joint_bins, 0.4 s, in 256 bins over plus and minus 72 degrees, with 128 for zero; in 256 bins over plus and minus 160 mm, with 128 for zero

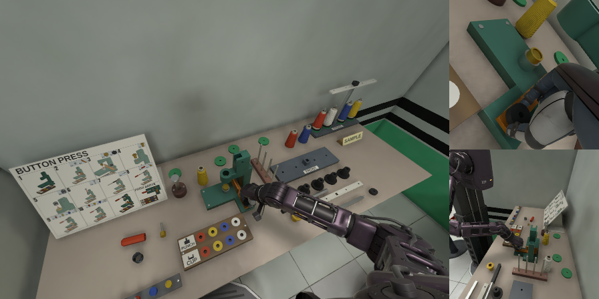R joints 22 48 -55 105 33 -45 21, 428 -142 42, -1 0 -100, 84 54 -2, 11, tips 12 23 104, 13 55 105, 6 38 53, -9 36 47, -18 35 43. Torso joints 781. Base. Camera 129 -15 700, 66 -9 -75, -14 -99 0

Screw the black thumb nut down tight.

128 128 128 128 128 128 128 74 127 109 131 126 147 131 128 127 131 128 128 130 128 127 129 128 128 128 128
